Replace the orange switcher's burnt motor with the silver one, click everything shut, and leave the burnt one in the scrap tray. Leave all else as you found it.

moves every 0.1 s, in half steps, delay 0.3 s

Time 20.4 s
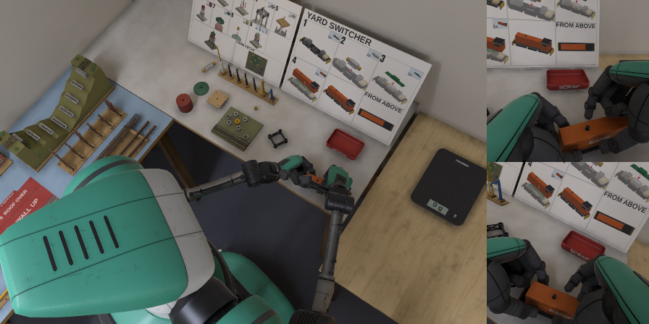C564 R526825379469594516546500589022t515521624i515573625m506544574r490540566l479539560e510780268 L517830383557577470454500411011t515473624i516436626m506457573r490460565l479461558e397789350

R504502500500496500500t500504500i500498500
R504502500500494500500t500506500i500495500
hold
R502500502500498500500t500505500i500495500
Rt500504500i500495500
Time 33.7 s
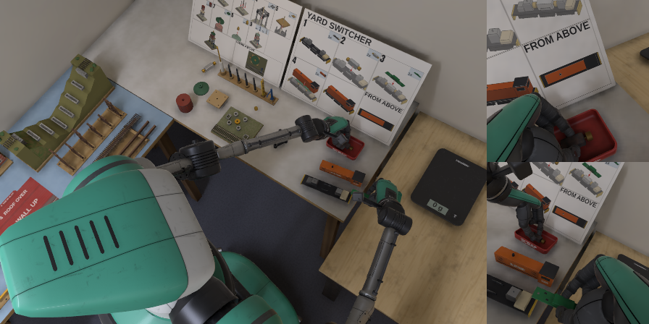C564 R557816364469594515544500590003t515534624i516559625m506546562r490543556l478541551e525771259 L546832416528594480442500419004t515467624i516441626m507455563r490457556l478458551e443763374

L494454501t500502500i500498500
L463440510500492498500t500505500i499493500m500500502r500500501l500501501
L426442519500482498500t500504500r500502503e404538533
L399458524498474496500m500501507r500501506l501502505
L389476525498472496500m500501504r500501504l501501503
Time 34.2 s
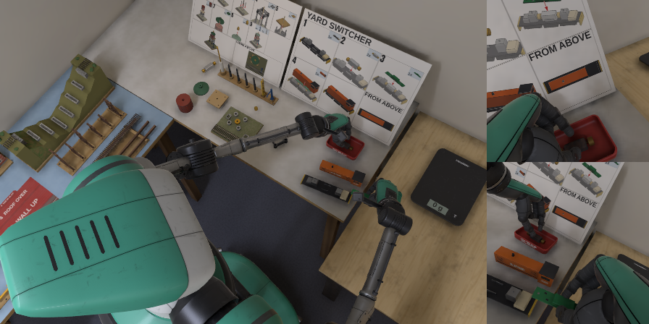C564 R557817364469594515544500590003t515534624i516559625m506546562r490543556l478541551e525771259 L545826416528594481442501418009t515471624i516438626m507455563r490458556l478458551e441764375

L385492525498472498500m500501507r500500503l501501506
L385496525498472498500m499500505r500500502
L385498525498472498500m499500505r500500502l500501504
L385498525500470496500r500500502e402508497
L387498527500470496500m500500501r500500502
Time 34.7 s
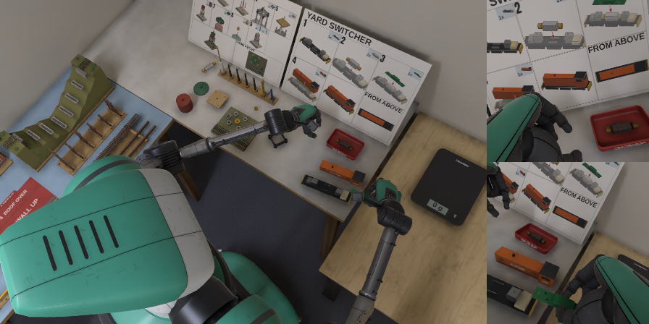C564 R557816364469594515544500590003t515534624i516559625m506546562r490543556l478541551e525771259 L520818422534593488462502408015t515474624i515432626m507457571r490460562l479460557e415774380

L387500529498472498500r500500502
L388498535498472498500
L390498540498470498500r500500501
L391498544500470496500
L393498548500470496500e430478493
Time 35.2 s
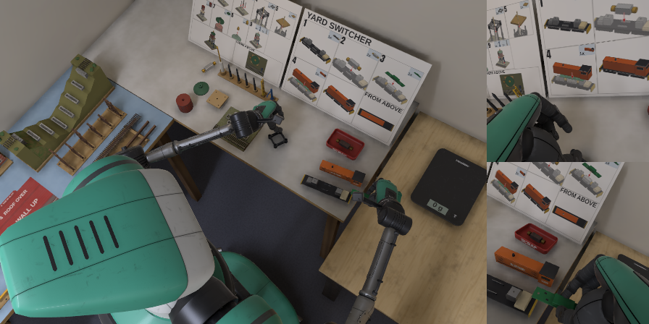C564 R557816364469594515544500590003t515534624i516559625m506546562r490543556l478541551e525771259 L495817428539592496484503401015t515474624i515432626m506457574r490460565l478461559e391776378

L394496552500472498500
L398496556500472498500
L402496561500472498500
L403496563500470496500
L405496565498470496500e466480495
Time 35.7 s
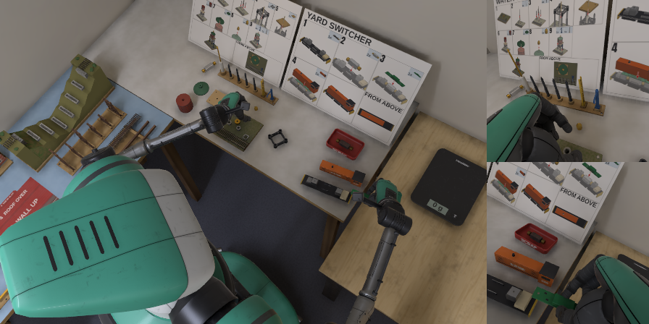C564 R557816364469594515544500590003t515534624i516559625m506546562r490543556l478541551e525771259 L466815441542591507511503401015t515474624i515432626m506457574r490460566l478461559e373771376

L405498565500472498500e472480499
L411498572500472498500e484484502
L418502574500470496500e497494506
L434502580500472496500
L448508583500474498500
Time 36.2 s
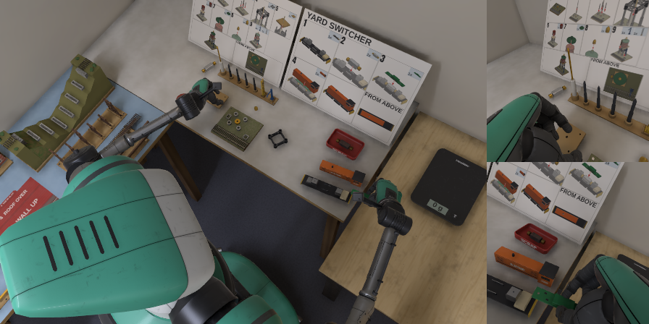C564 R557816364469594515544500590003t515534624i516559625m506546562r490543556l478541551e525771259 L442815457542589518535502406015t515474624i515432626m506457574r490460566l478461559e363766374

L462510585500474498500
L471514588500474498500
L477514588500476498500
L482514583500478498500
L489508553
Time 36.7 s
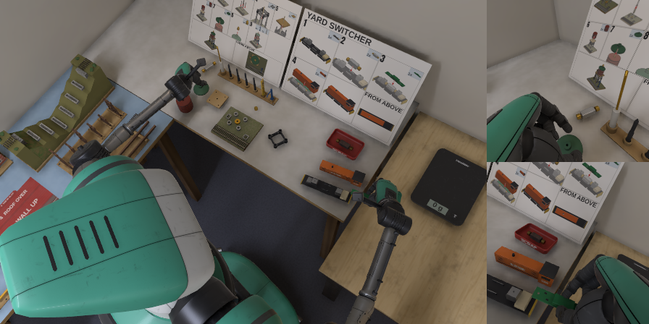C564 R557816364469594515544500590003t515534624i516559625m506546562r490543556l478541551e525771259 L428816478539588527556501417015t515474624i515432626m506457574r490460566l478461559e367766378

L498504520502494500500
L500498502
hold
hold
hold
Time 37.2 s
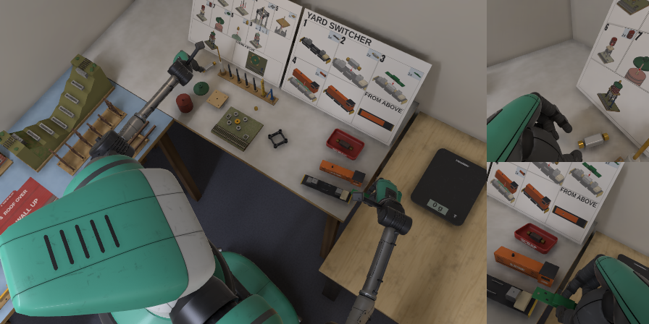C564 R557817364469594515544500590003t515534624i516559625m506546562r490543556l478541551e525771259 L424819492537587532566500425015t515474624i515432626m506457574r490460566l478461559e379767385

L512522519500504500500
L524542539500508498500
L532552547502510498500
L528550541502510498500
L518546522
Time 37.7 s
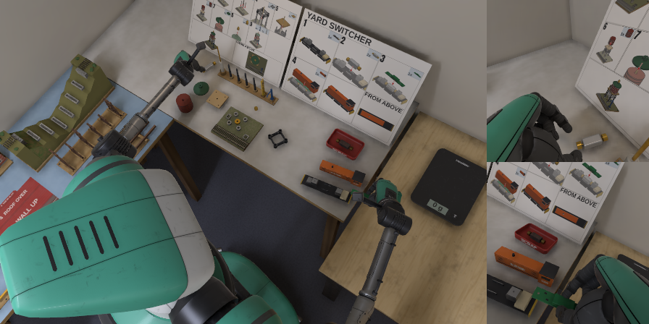C564 R557816364470594515544500590003t515534624i516559625m506546562r490543556l478541551e525771259 L425821495537587531564500424015t515474624i515432626m506457574r490460566l478461559e381767385

L507538507
L502522500
hold
L500500500
Rt501517494i502486495
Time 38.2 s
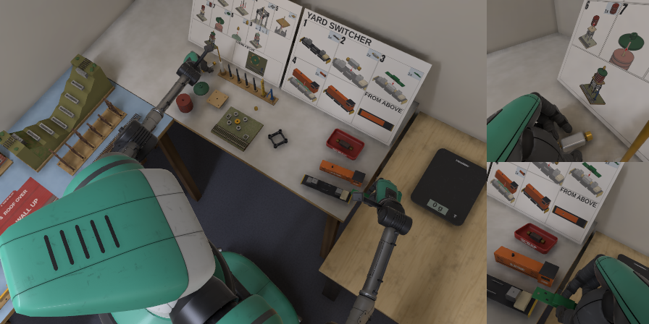C564 R557817364469594515544500590003t515534624i516559625m506546562r490543556l478541551e525771259 L430832501540587530560500420015t515474624i515432626m506457574r490460566l478461559e396765391

hold
L498498502t500496500i500506499
L498496504
L498496504t500496500i500506500
Lt500496500i500504500
Li500504500
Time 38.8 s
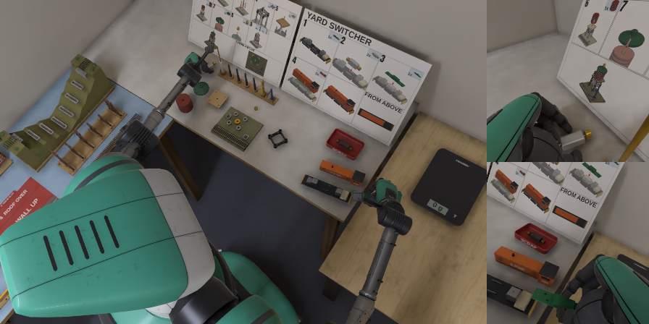C564 R557816364469594515544500590002t514535624i516559625m506546562r490543556l478541551e525771259 L430833501540587530560500420013t515473624i515433626m506457574r490460566l478461559e398765391

Lt500497500i501505500
Lt500499500i500502500
Lt501495498i501505498m500500499r500500499l501500499
L498486498t501490497i501509496m500500497r500500497l501500497
L495464493t501489497i502510496
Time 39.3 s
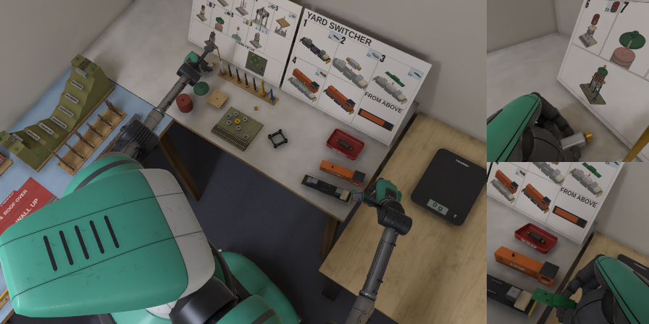C564 R557816364469594515544500590002t514535624i516559625m506546562r490543556l478541551e525771259 L430833502540587530560500420006t515469624i515440626m506457574r490460566l478461559e398764391

L486444477t501489497m500500497r500500497l501500497e429508481
L479438452m500500497r500500497l501499497e402508470
L479444428500504500500m500500497
L493454409500510500500m500500497r500500497l500500498
L508466396500516500500m500500497r500499497l500500498
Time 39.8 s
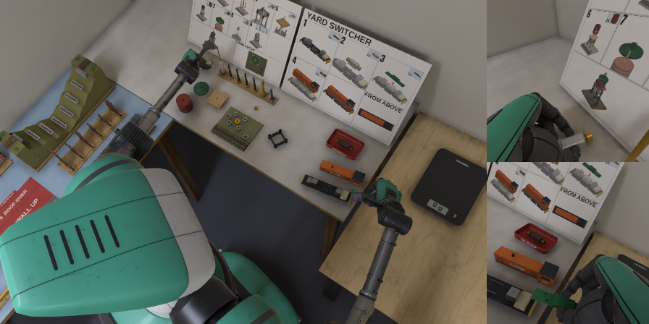C564 R557817364469594515544500590002t514535624i516559625m506546562r490543556l478541551e525771259 L429827500540587530561500420004t515468624i516441625m506457571r490460563l479461556e391766390

L519474389500520500500
L531482390498522500500m500500497r500499498l500499498e432490457
L544488396498524500500e451490465
L560494403498524500500e470498473
L573500411498526500500t502490497m500499498r499499499l500499499e490506481
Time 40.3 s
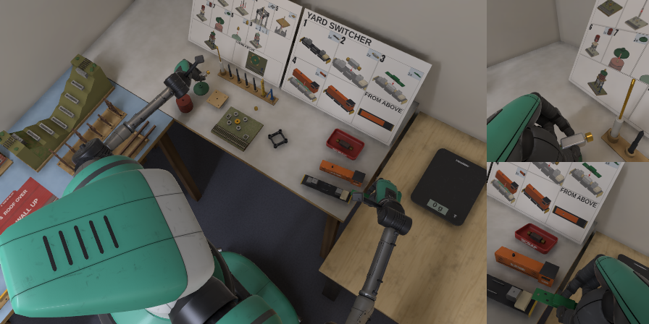C564 R557816364469594515544500590002t514535624i516559625m506546562r490543556l478541551e525771259 L428816477542587528553501415004t515467624i516441625m506456567r490460558l479460553e367766378

Rt503517494 L580504417498526500500e503512488
L586504422498526500500e513514493
L588504422500524498500r500498499e518518496
L588506422500524500500
L586504424500524500500
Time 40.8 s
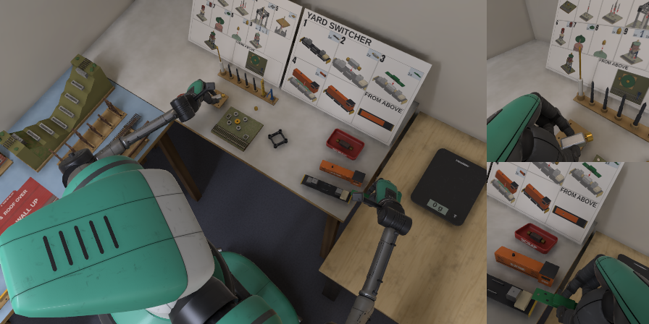C564 R557816364469594515544500590002t514535624i516559625m506546562r490543556l478541551e525771259 L441815455546587519537501407004t515467624i516441625m506456564r490459557l478459551e361766372

L588504424498526500500
L588504424498526500500e536520499
L588504422500526500500e540520500
L586504422500524500500e542522498
L586506422500524498500e547526494
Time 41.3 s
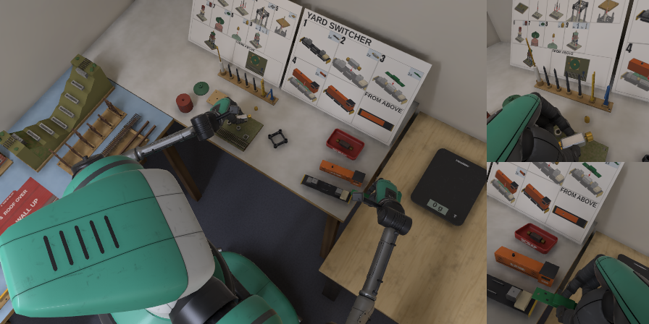C564 R557816364469594515544500590002t515535624i516559625m506546562r490543556l478541551e525771259 L463816436548587509517500401004t515467624i516441625m506455563r490457556l478459551e367772370

L588504424498524498500e551524495
L588504424498524500500e555522493
L588504424500524500500e559520494
L586506422500524500500
L586504422500524500500
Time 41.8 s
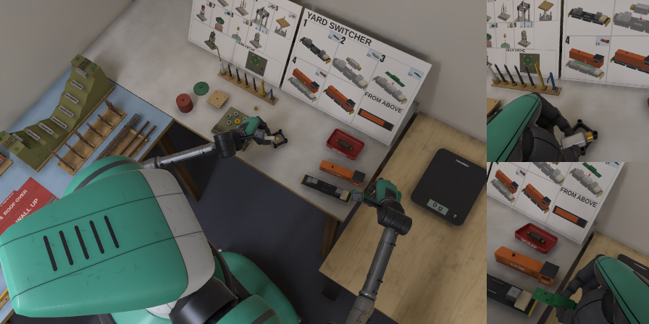C564 R557817364469594515544500590002t515535624i516559625m506546562r490543556l478541551e525771259 L487818414549587497494500400004t515467624i516441625m506455563r490457556l478459551e379778370

L588502422500526500500
L588504424500526500500
L588504424498524500500e569506493
L579508429498522500500e565502492
L568514438500518500500e555500489
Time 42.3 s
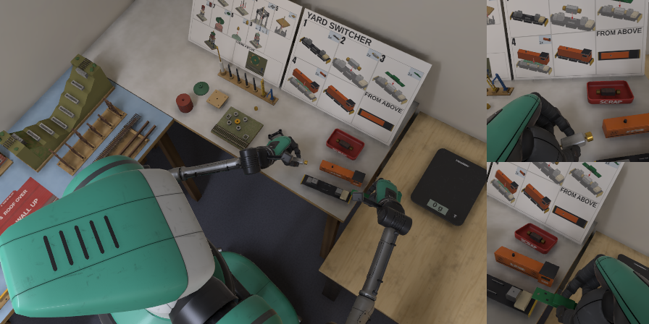C564 R557816364469594515544500590002t515535624i516559625m506546562r490543556l478541551e525771259 L509819395547587486473499404004t515467624i516441625m506455563r490457556l478459551e395783367

L546514456500514500500
L522506478
hold
hold
hold
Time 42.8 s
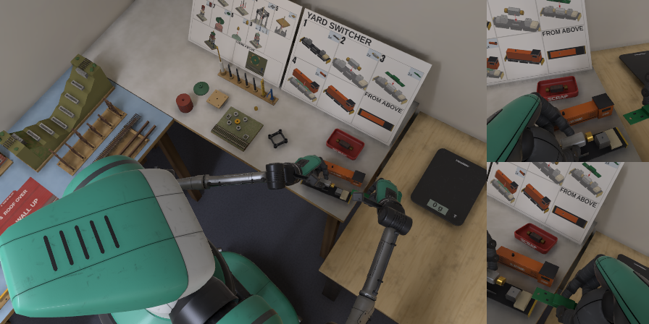C564 R557816364469594515544500590002t515535624i516559625m506546562r490543556l478541551e525771259 L527822378543588478456499410004t515467624i516441625m506455563r490457556l478459551e410783365

hold
L500500500
L500504500
L500510500500498500500
L500516500500496500500
L500520500
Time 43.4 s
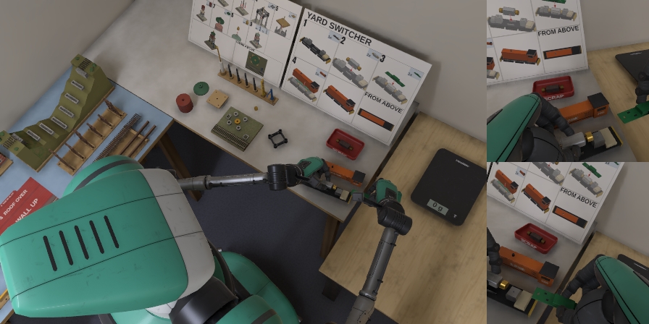C564 R557816364469594515544500590002t515535624i516559625m506546562r490543556l478541551e525771259 L528822377543587477456499410004t515467624i516441625m506455563r490457556l478459551e410784365

L500522500
L498524498
L498518498
hold
L500500500
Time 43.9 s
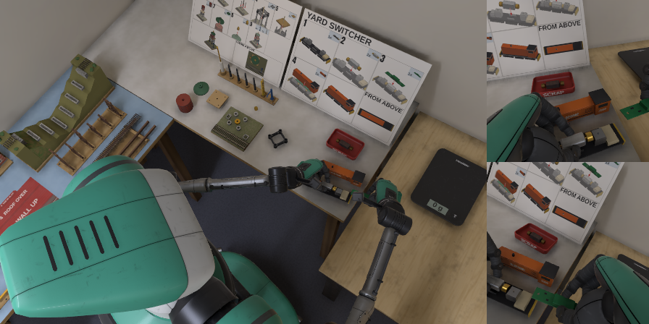C564 R557816364469594515544500590002t515535624i516559625m506546562r490543556l478541551e525771259 L528826378543587478457499410004t515467624i516441625m506455563r490457556l478459551e411784363

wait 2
L500500500t501495499i500505499
L500502500t500499500i500500501
L500500500t500501500i500499500
L500496500t500502500i500499500
L500478500t500502500i500498499
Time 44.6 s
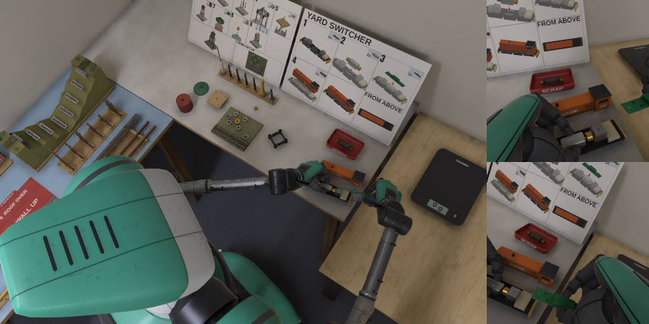C564 R557816364469594515544500590002t515535624i516559625m506546562r490543556l478541551e525771259 L528829378544587478457499410006t516468624i516440626m506455563r490457556l478459551e411784362

R496500504 L496460504t500503500i500497500
R468502515500502500500 L466458517504502504500i500496500m500500501
R437506528 L432468534507502509500t500503500i499496500m500500502r500501502l501502503e447490533
R418508538500502500500 L411476544507502513500i499497500m500501507r500502506l500502505e432486540
R416510540498502500500 L409476545507502513500i499498500m500501505r500501504l500501504e430482539
R418510540498504502500 L411478546507502515500m500502505r500501506l500500502e430478535
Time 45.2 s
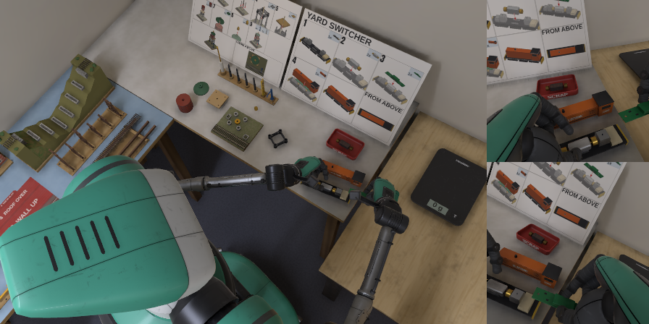C564 R555817365469594515545500589002t515535624i516559625m506546562r490543556l478541551e524772259 L526823378543588479457499410011t515471624i516436625m506455563r490457556l478459551e409784364

R422512537 L418478542507502513500m500501504r500501505l501500502e437474532
R437516528 L447486527505500509500r500502503
R458522520500502500500 L477496510r500500502l500500502
R479518510 L498500502500500502500m500499502r500500501l500500502
hold
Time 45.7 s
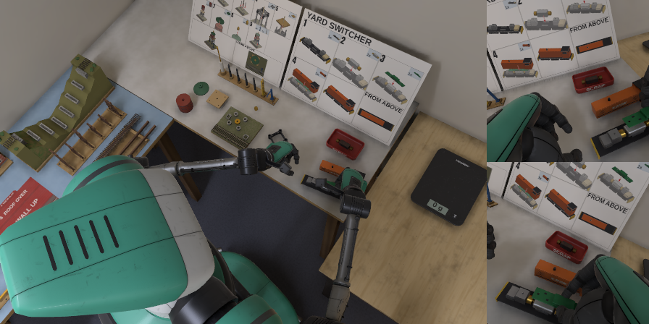C564 R533819375469594515547501588002t515535624i516559625m506546562r490543556l478541551e517777263 L502817390532593484456500410013t515473624i515433625m507458571r490459564l479461556e391779373

Ll500500502
Lm500499501
hold
hold
Ll501500500
R500498498
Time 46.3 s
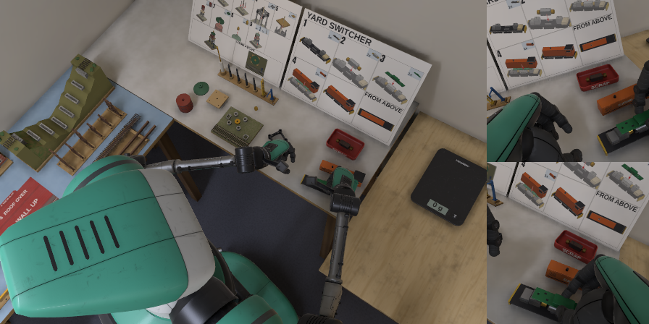C564 R529822377469594515548501588002t515535624i516559625m506546562r490543556l478541551e514778265 L501817391531594485456500410014t515473624i515433625m507457574r490460566l478461559e389778374

hold
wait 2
R500502502504498500500
R500504502506496499500
hold
R500502500
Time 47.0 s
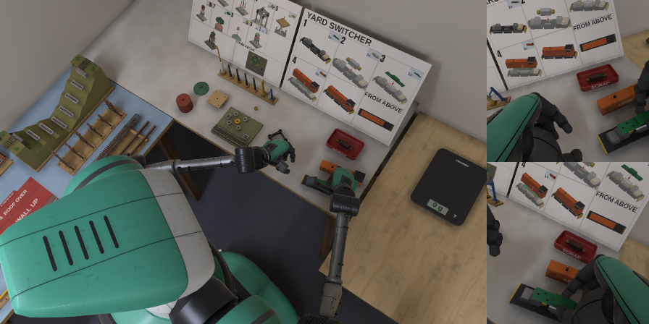C564 R529822377469594516548501588002t515535624i516559625m506546562r490543556l478541551e514778265 L501817391531594485456500410014t515473624i515433625m507456574r490460566l479461559e389778374

R500504500
R500510500
R500512500
R500512500
R500510500
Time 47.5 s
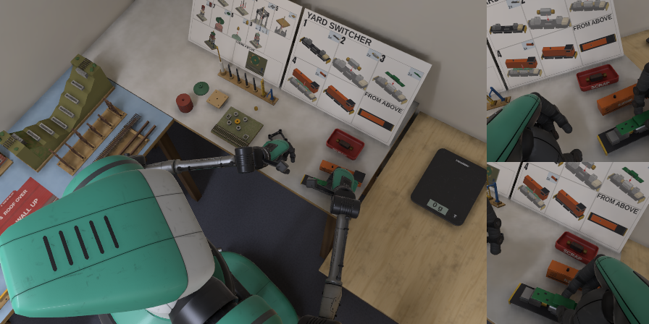C564 R529823377469594517546499589002t515535624i516559625m506546562r490543556l478541551e514779264 L501817391531594485456500410014t515473624i515433625m507456574r490460566l479461559e389778374

Rt503518493i502487495
R500500500
R500492500
R500492500
Rt503516494i503484494
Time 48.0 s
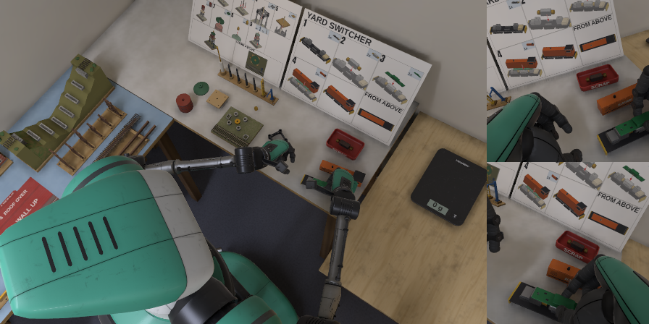C564 R529824377470594518546498589002t515535624i516559625m506546562r490543556l478541551e514779265 L501817391531594485456500410014t515473624i515433625m507456574r490460566l479461559e389778374

hold
hold
hold
hold
R500502500
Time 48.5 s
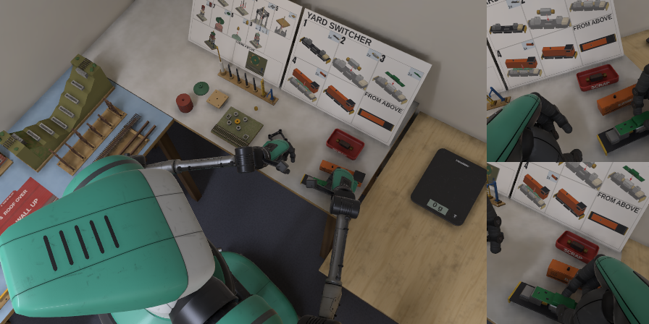C564 R529824377469594517546499589002t516536623i516560625m506546562r490543556l478541551e514779264 L501817391531594485456500410014t515473624i515433625m507456574r490460566l479461559e389778374

R500506500
hold
Ri502485495
hold
hold
